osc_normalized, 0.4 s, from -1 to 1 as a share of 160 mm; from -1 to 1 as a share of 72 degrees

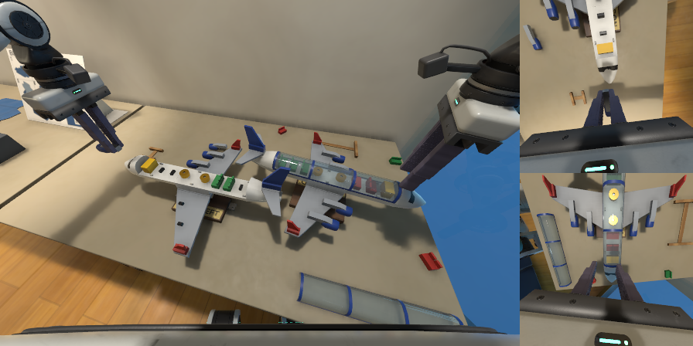R 383 -312 201, 0 0 -100, 87 -50 0, 45. L 522 405 164, 0 0 -100, -97 25 0, 13. Base. Head 0 49. Camera 148 0 475, 66 0 -75, 0 -100 0

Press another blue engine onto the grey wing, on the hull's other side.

[0.000, 0.000, 0.000, 0.000, 0.000, 0.000, 0.29, -0.369, -0.536, 0.189, -0.003, -0.001, 0.000, 1.00, 0.000, 0.000, 0.000, 0.000, 0.000]
